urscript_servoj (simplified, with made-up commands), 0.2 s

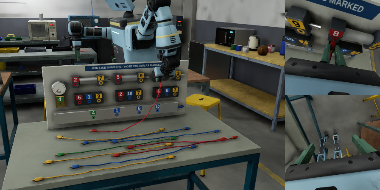R joints 97 35 -79 120 -85 100 -94, 346 -120 327, 0 0 -100, 0 -100 0, 110. L joints 5 137 -99 130 -2 57 -10, -51 402 273, -4 -78 -63, -100 3 2, 14. Torso joints 517. Base. Camera 574 1836 671, -33 -90 -30, -94 34 1
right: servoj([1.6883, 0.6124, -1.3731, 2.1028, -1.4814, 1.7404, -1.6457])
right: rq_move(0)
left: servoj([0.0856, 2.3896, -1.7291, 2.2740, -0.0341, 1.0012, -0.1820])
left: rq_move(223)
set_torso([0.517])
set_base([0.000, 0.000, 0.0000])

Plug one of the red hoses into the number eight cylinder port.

right: servoj([1.6878, 0.6158, -1.3723, 2.1055, -1.4813, 1.7398, -1.6463])
left: servoj([0.0901, 2.3897, -1.7364, 2.2958, -0.0363, 0.9891, -0.1892])
left: rq_move(255)
